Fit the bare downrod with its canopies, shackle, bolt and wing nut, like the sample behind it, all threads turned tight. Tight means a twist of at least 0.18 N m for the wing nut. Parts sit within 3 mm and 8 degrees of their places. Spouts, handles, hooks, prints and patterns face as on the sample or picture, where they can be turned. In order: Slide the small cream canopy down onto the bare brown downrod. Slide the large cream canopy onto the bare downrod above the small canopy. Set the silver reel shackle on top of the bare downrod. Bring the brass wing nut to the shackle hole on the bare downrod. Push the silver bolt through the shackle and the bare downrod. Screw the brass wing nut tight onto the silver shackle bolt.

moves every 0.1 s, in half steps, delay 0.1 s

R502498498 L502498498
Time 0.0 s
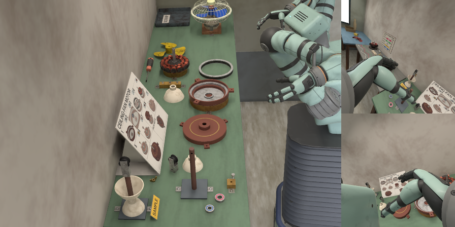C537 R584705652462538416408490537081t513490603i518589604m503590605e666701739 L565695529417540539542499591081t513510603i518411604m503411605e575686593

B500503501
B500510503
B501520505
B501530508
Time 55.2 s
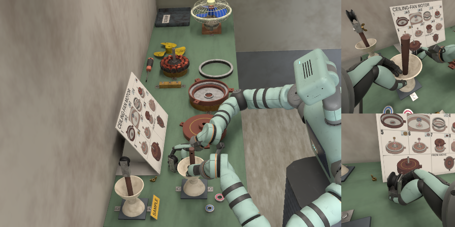C537 R478805563459575448421500562019t513523604i518554605m503554605e553779636 L504780527520580557598486485019t513475604i518444605m504443605e556770441

hold
R502484498 Lt500501500i500500501
R504466497 L502494500t500503500i500498501m500499500
R505436495500492500500e489464506 L501484494t500506500i500496500m500497500
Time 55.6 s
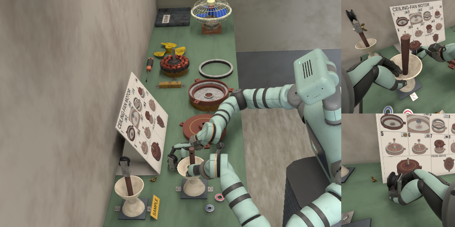C537 R478801563459575448421500562019t513523604i518554605m503554605e552778636 L504780527520580557598486485020t513476604i518443605m504442605e556770441

R509410491500486498500e485446508 L500470488498500502500t500506500i500496500
R514398482500484498500e482444502 L505446475491504507500
R517396477500482498500 L513430466482508513500
R522398471500480498500 L530446470476512515500
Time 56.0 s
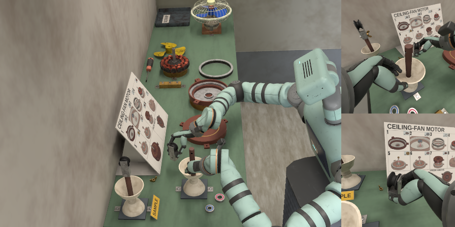C537 R480781560466575443415501552019t513523604i518554605m503554605e549766637 L504770522517585550598490483029t512481604i518440605m504440605e556762438

R526400466500480498500 L548474481472514516500
R527404462500482500500 L566506495470514516500e505484489
R529406460500480500500 L575530504470514514500e503498494
R532410455500478500500 L578546511471514512500
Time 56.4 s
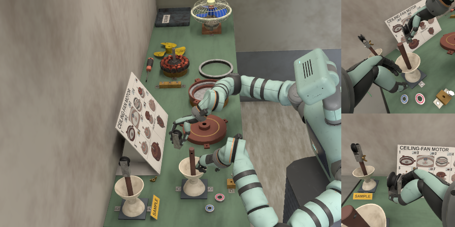C537 R486760551475575439408501539019t513523604i518554605m503554605e545755634 L517771519510595529597498474029t512481604i518440605m504440605e557757435

R535414451500478500500t502526489 L575552514471514512500
R537424446500474500500 L567548515471514512500
R539440444498468502500 L553540515471514510500
R530480457496470503500 L534526509477512507500
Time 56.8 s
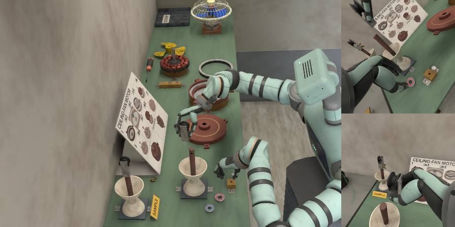C537 R494745540488575435402501520019t512523604i518554605m503555605e541747627 L531782522502600507594500465029t512481604i518440605m504440605e555755438

R518516473496474503500 L519512505484508504500
R508522487498484502500 L508502503490504501500
R505514495
R504506497500498500500
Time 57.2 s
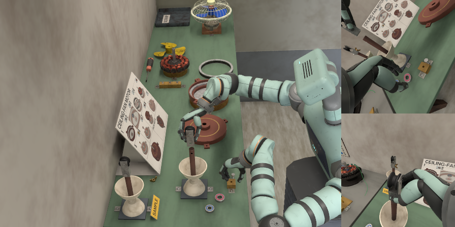C537 R497748536495574433400500507019t512523604i518554605m503555605e540751627 L533784522500600498592499461029t512481604i518440605m504440605e554754440

hold
hold
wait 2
R502498500
R504502499498500502500
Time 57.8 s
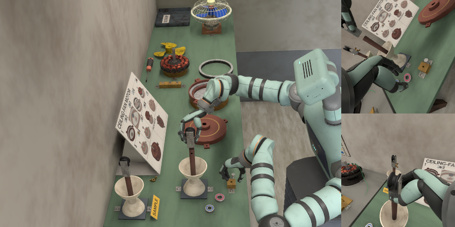C537 R497749536496574433400500507019t512523604i518554605m503555605e540752627 L533784522501600498592499461029t512481604i518440605m504440605e554754440

R504506499
R504508499496500503500
R504506499
R504508499
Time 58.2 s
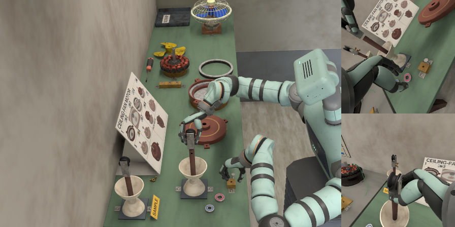C537 R497751536494573432400498507019t512523604i518554605m503555605e541755628 L533784522501600498592499461029t512481604i518440605m504440605e554754440

R502508500
R502508500
R502508500
R502508500
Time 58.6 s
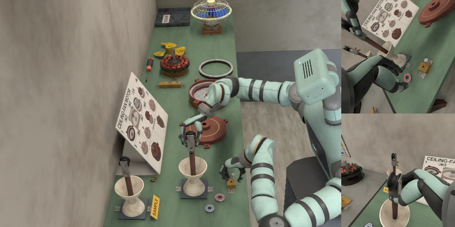C537 R497754536494573432400498507019t512523604i518554605m503554605e541756628 L533784522501600498592499461029t512481604i518440605m504440605e554754440

R502506500
R504506499
R504508499
R502508500
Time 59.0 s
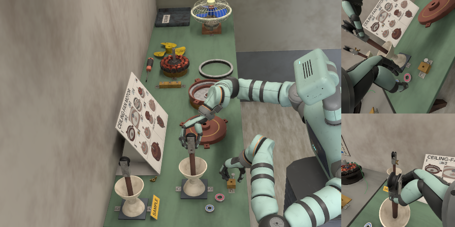C537 R497756536494573432400498507019t512523604i518554605m503555605e542758628 L533784522501600498592499461029t512481604i518440605m504440605e554754440

R502508500
R502508500
R502508500
R502506500
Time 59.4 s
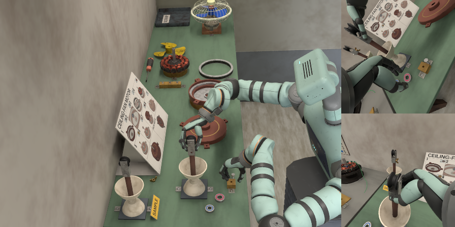C537 R497759536494573432400498507019t512523604i518554605m503555605e542759629 L533784522501600499592499461029t512481604i518440605m504440605e554754440

R502504500
hold
hold
hold
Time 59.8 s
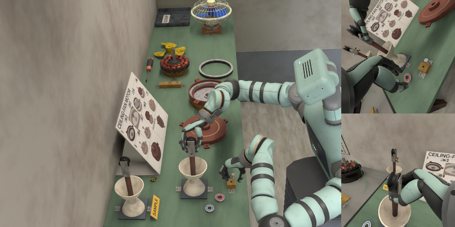C537 R497760536494573432400499507019t512523604i518554605m503555605e542760629 L533784522501600498592499461029t512481604i518440605m504440605e554754440

Rt501513496i499491497m500495498
Rt501500500i500499500m500499500
Rt500499500i500501500m500501500
Rt500499500i500502500m500502500
Rt500499500i500502500m500503500
Rt500498500i500503500m500503500
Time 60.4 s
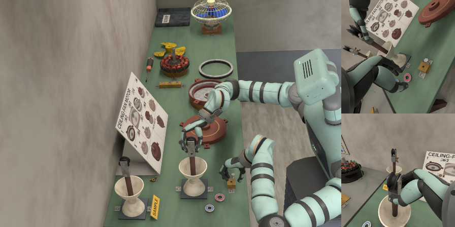C537 R497759536494573432400498507024t512520604i518556606m503556606e542760629 L533784522501600498592499461029t512481604i518440605m504440605e554754440

Rt500494500i500507500m500507500
Rt500495500
Rt500497500
hold
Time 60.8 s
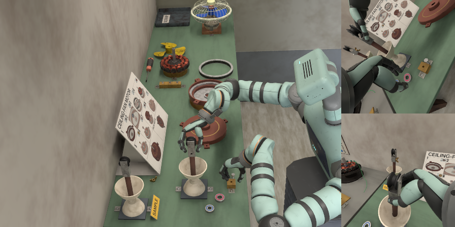C537 R497760536494573432400498507035t512515604i518563606m503563606e542760629 L533784522501600498592499461029t512481604i518440605m504440605e554754440

hold
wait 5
R505494503
R503490510
R503482522
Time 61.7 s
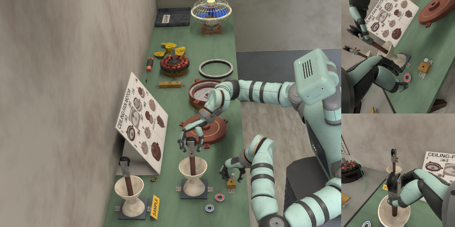C537 R497759537494573432400498507036t512515604i518563606m503564606e543759630 L533784522501600499592499461029t512481604i518440605m504440605e554754440

R505472538
R506464546
R507464548
R506470540
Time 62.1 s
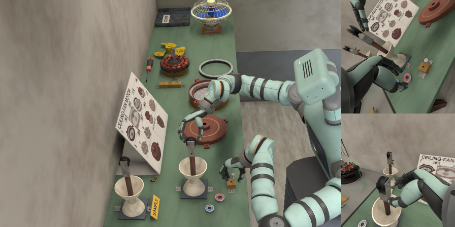C537 R498753546494573432400498507036t512515604i518564606m503564606e547755637 L533784522501600499592499461029t512481604i518440605m504440605e554754440

R504478528
R504486516
hold
R502494500
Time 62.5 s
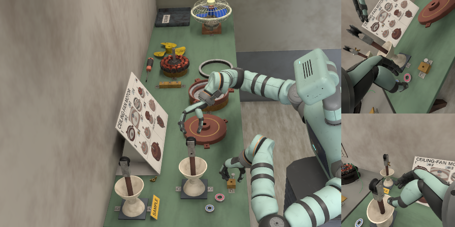C537 R498750550494573432400498507036t512515604i518564606m503564606e549753640 L533784522501600498592499461029t512481604i518440605m504440605e554754440

R502496498 L502496500
hold
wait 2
Lt500504501i500496501m500503498
Lt500512502i498486502m500514489
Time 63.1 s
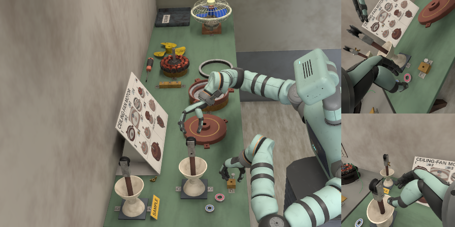C537 R498750550494573432400498507036t512515604i518564606m503564606e549753640 L533784522501600498592499461030t512482605i518439606m504440605e554753440

Lt500521500i496478500m501522474
Lt501523498i496478497m501519467
Lt500518497i497486496m501509473
Lt500510498
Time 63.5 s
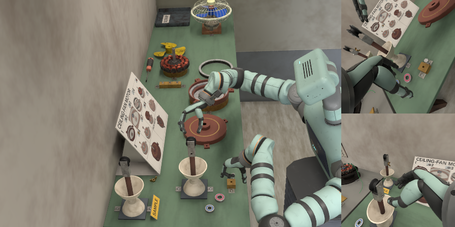C537 R498750550494573432400498507036t512515604i518564606m503564606e549753640 L533784522501600498592499461055t513506604i514414605m505463571e554753440

Li499497499m500501494
Lm500500496
Rt501500500
Rt501498501i500503501m500497498
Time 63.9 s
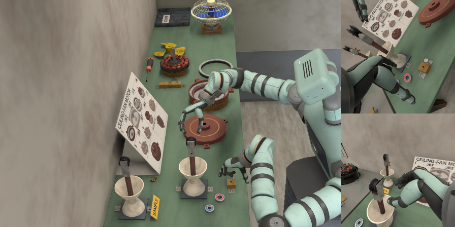C537 R498750550494573432400498507036t512515604i518564606m503564606e549753640 L533784522501600498592499461061t512510603i513411604m505464563e554753440

Rt500491502i498511501m501486490
Rt500482501i497519500m501476476
Rt500479498i496521497m501479468
Rt501484497m501488469
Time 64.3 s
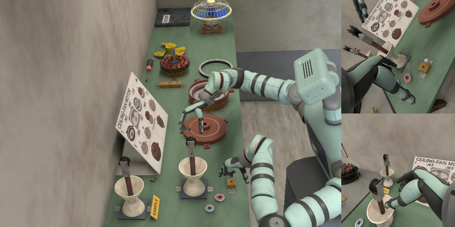C537 R498750550494573432400498507051t512498605i515583606m504540582e549753640 L533784522501600498592499461061t512510603i513411604m505463563e554753440

Rm501496484
Rt500496499m501498494
Rm500500496
R502496500t500505501i500498500 Lt500499500i500505501
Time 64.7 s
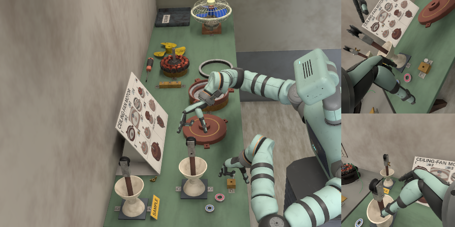C537 R498750550494573432400498507059t513489603i513586605m505536565e549753640 L533784522501600498592499461061t512510603i513411604m505463563e554753440

R501494506504498501500t500510499i499493497 L503496508t500493501i500512497
R498490512508496503500t500513494i499489491 L505494520t500490499i500516490
R486496516515490504500t500513488i500490489 L506494544t500488494i500513487
R470510516525482507500t500511488i501491488 L505498568502500500500t500487487i500510490e471504567
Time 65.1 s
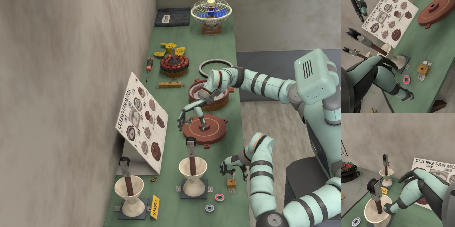C537 R496749552496577436400496502038t513504598i513573598m505537562e549752640 L534783527501600498592499461041t513500603i513429595m505463563e551752445

R453528511529480508500t500507495i500496497 L505514576t500490488i501510496e474518574
R442542502529480506500t500505500i500495499m500500499 L506536570t500490492i501510499e481532567
R434554493529478506500t500500498i500499498m500500501 L506548546t501491497i501505500
R430564488527478508500t500502497i500499497m500500501 L505550522t501493499i501504500
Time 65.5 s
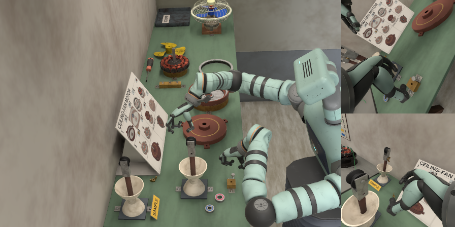C537 R484759554501589455401493484028t513511593i513567593m505537562e544755633 L534791542501600499592498461022t513486591i514440591m505463563e546757459

R429570486525478507500i500499498 L505534505i500502500
R431576485525478507500t500501499i501496499 L504518499
R435580485525480507500t500506499i501490498m500500498 L502506500t500499500
R441582484525480507500t500501500i500500501m500500499 Lt500497500
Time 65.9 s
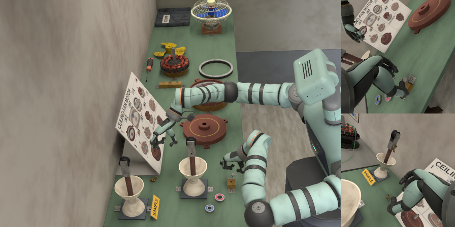C537 R468777552504596473406495466023t513514590i514562591m505537562e539761620 L534796543501600499592499461017t514482591i514442591m505464563e547762460

R449586485523478507500i499503501 Lt500498499i501504499m500500499
R457590484523476507500m500500501 Lt500499500i500501500
R472580488521480505500 Lt500498499i500502499
R487566492517484504500 Lt500499500i499499500
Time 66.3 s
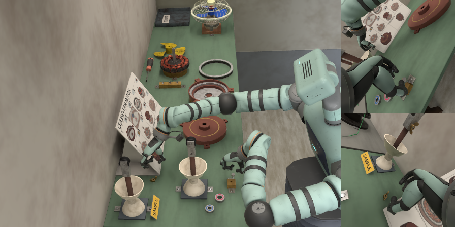C537 R458796550504599490413499450024t513514590i513565592m505537562e536766608 L534796543501600499592499461014t514480590i514444591m505464562e547762460

R495542495510490503500 Lm500500501
R500520498 Li500499501
R504506499
R504500499
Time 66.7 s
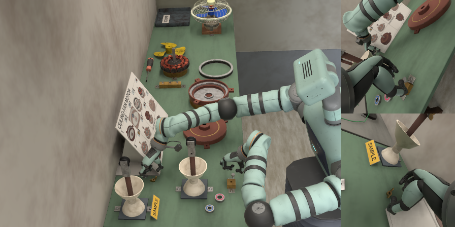C537 R457803549504600495416500446024t513514590i513565592m505537562e536768605 L534796543501600499592499461013t514479590i514442592m505464563e547762460

hold
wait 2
R504502497 L504502497500502500500
R504510497500500502500 L504510497
R502518498 L506518497502502500500
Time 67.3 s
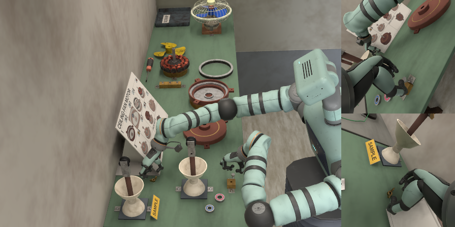C537 R457804549503600495416500446024t513514590i513565592m505537562e536769605 L534797542501600499592499460013t514479590i514442592m505464563e547763460

R502522498 L506520499502504500500
R504518499 L504516499
R504510499 L502508500
hold
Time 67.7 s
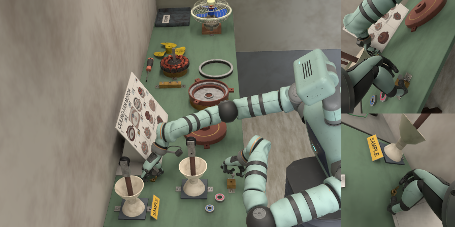C537 R457808549503600495416500446024t513514590i513565592m505537562e536771605 L535801542501600500591499459013t514479590i514442592m505464563e548766459

hold
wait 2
Rt500502500i500497500 Lt501498500i500503500
Rt501508500i501492500 Lt501495500i501505500
Rt501509500 Li501505500
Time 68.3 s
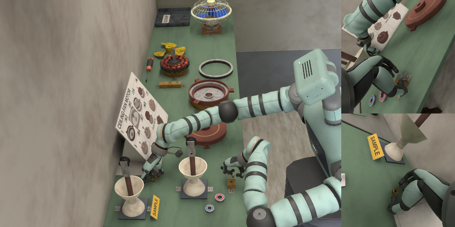C537 R457809549503600495416500446020t513516590i514562592m505537562e536771605 L535802542501600500591499459010t514477590i515445592m505464563e548767459

Rt500502500i500498499m500500499 Li500505500
Rt500503499i501496498m500500497 Li500505500
Rt500506498i501493497 Lt500498500i500505500
Rm500500497 Lt500498500i501505499
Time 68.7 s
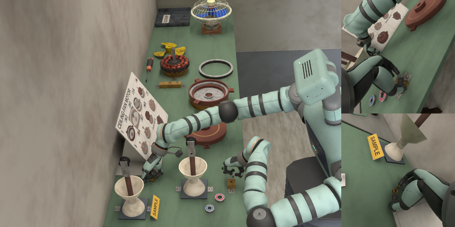C537 R457809549503600495416500446016t513519590i514559591m505537560e536771605 L535802542501600500591499459004t515474590i515450592m505464563e548767459

Rt501509498i501492498m500500497 Lt500501500i500502499
Lt500499499i501503498m500500499
Rm500500497 Lt500495497i501506496m500500497
Rt501508497 Lt501492496i501507496
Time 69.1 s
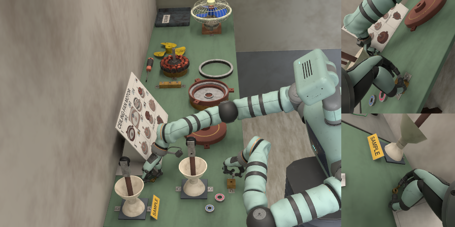C537 R457809549503600495416500446016t513520591i514559591m505537557e536771605 L535802542501600500591499459003t515474590i516452591m505464561e548767459

Lm500500497
Rm500500498 Lt501491497i502508496m500500497
hold
Lm500500497
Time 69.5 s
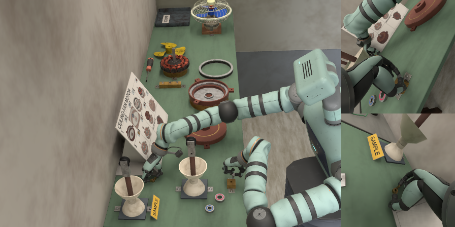C537 R457809549503600495416500446016t514520590i514559591m505537554e536771605 L535802542501600500591499459002t515473590i517452592m505464558e548766459

R504494499m500501498 L502496500
R506482501 L504484499
R509466507498502500500 L504468497504498499500i500509495m500500498
R525444519488510500500 L507446495514492498500
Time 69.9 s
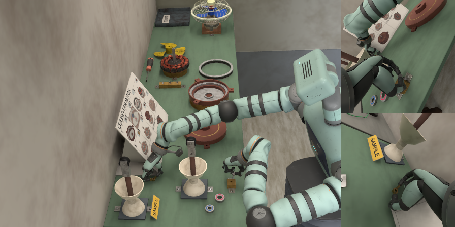C537 R458805549503600494415499447016t514520590i514559591m505538553e536770607 L535798542501600501591499459002t515473590i517452592m505463555e548764458

R541426531477518497500 L513430492526484496500
R554418543473520498500 L514424488532482496500m500499498e509486464
R561420548473518498500 L512426484532482496500e511490462
R566426551473516496500 L509430481531482494500
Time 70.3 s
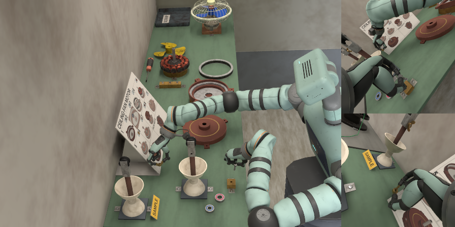C537 R468789557501597476409491460016t514520590i514559591m505538552e542769625 L537783540503597523596504472003t515473591i515452592m505463553e549759451

R568432553475516493500 L505436479533482491500
R570432553475516493500 L499440476533484489500
R572432551473516494500 L492444473531486490500
R574434550471514494500 L484452472531484490500
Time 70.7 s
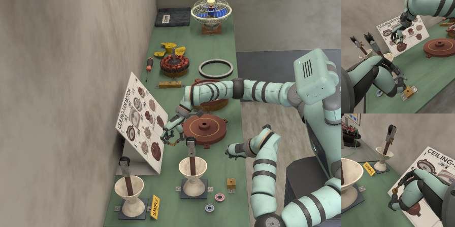C537 R483775568500591458404488474016t514520590i514559591m505538552e554765643 L536770536505588547599502485003t515473591i515452592m505462553e553757442

R574436550471514492500 L476458471533484489500
R569440545468516490500e567478559 L467464468533486489500e528538466
R564444537466516491500e565484549 L457470466533486487500e528544470
R552454525466514491500e558488538 L449478465532488485500e527544476
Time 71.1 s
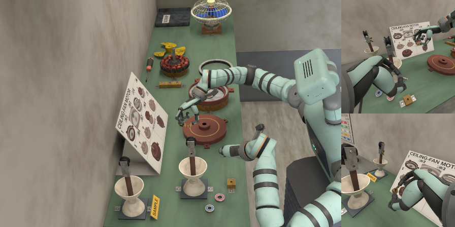C537 R498762578498578438401489488016t514520590i514559591m505538552e569760657 L529761530507573568600495496003t515473591i515452592m505462553e559764434

R540462515466514491500 L441482466532488485500e524542485
R527470502466512491500 L433488467532488485500e519544493
R513478492466510491500 L427494466532488485500e514544502
R499488478466510489500 L421500467530488484500e509540509
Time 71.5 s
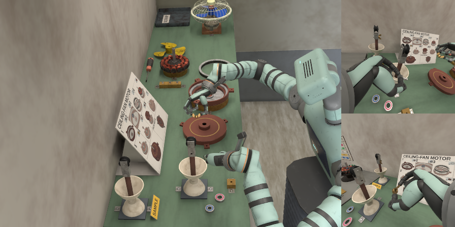C537 R503755578496560420400494500016t514520590i514559591m505538552e577760661 L514758523508554584599483502003t515473591i515452592m505462553e563772432

R487496467466510489500 L419504469530490484500
R476504457466510489500 L419508473532490483500
R468508448466510489500 L420510475532490481500
R460512443466508489500 L424512478530492482500
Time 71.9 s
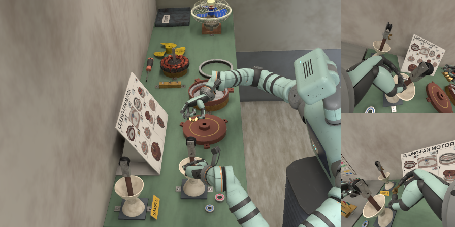C537 R498755569494538408400505508016t514520590i514559591m505538552e571768656 L495760517508531595595469503003t515473591i515452592m505462553e563779436

R453518440466506489500 L429512484530494482500
R453522436466506489500 L442512488531494479500
R453522438466506489500 L455510494529494480500
R458520443466504487500 L472504500522496485500
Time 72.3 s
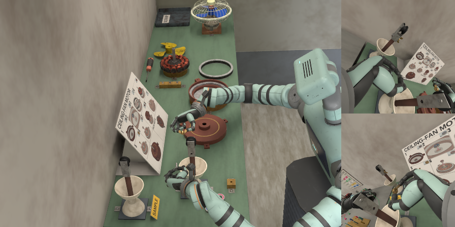C537 R487759555493514401402516509016t514520590i514559591m505538552e561782643 L481762514507508599589454497003t515473591i515452592m505462553e561782442

R465516452466504487500 L488500504515498490500
R479510469475504491500 L498498502507498495500
R492504483485502496500
R499500492
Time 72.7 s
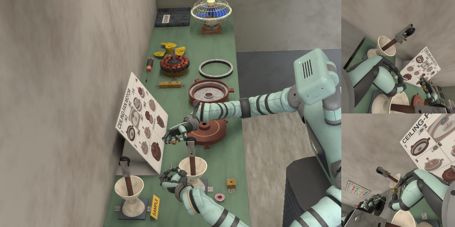C537 R481762548492495400403525507016t514520590i514559591m505538552e558790633 L479763515506500600586450495003t515473591i515452592m505462553e560783444

R502498498
hold
hold
B496501500
B484503500
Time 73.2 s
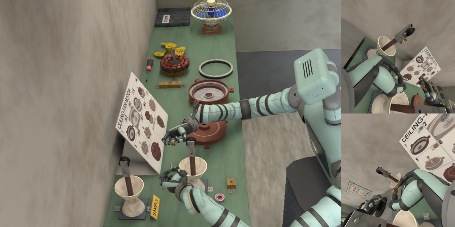C537 R481762547491495401404525507016t514520590i514559591m505538552e559791633 L479763515506500600586450495003t515473591i515452592m505462553e561783444

R508494499500500500500 B470505500
B463506500
L514488498t501491495i502508496 B466506500
R500498498 B479504500
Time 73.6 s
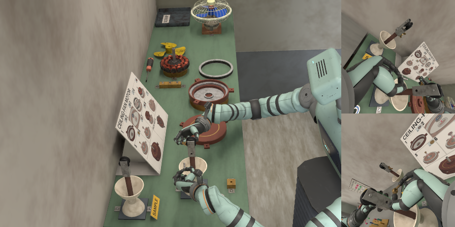C537 R498761546491494401403525507016t514520590i514559591m505538552e573791632 L496761514506501600587451495003t515473590i516452592m505462553e575783443

hold
hold
hold
hold
